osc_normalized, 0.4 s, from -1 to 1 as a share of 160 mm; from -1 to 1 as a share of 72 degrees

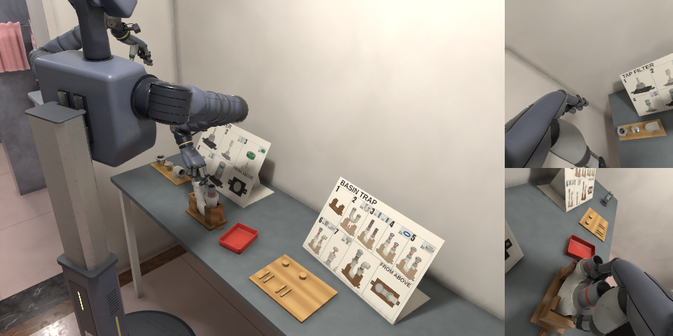R 391 -65 166, 0 0 -100, -38 -92 0, 46, tips 15 14 125, 23 76 125, 6 75 125, -10 43 56, -22 42 51. L 484 273 545, 0 0 -100, -100 0 0, 96, tips 15 12 123, 21 -106 124, 4 -106 125, -13 -107 122, -28 -104 102. Base. Camera -703 -885 1001, 77 41 -50, 48 -87 3

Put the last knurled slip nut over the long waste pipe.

[0.000, 0.008, -0.005, 0.004, -0.003, -0.463, 0.34, -0.003, -0.027, 0.012, 0.002, 0.022, 0.007, 0.001, 0.014, 0.004, 0.000, 0.000, 0.000, 0.000, 0.000, 0.000, 0.000, 0.000, 0.000, 0.000, 0.000, 0.000, -1.00, 0.000, 0.000, 0.000, 0.000, 0.000, 0.000, 0.000, 0.000, 0.000, 0.000, 0.000, 0.000, 0.000, 0.000, 0.000, 0.000, 0.000, 0.000]
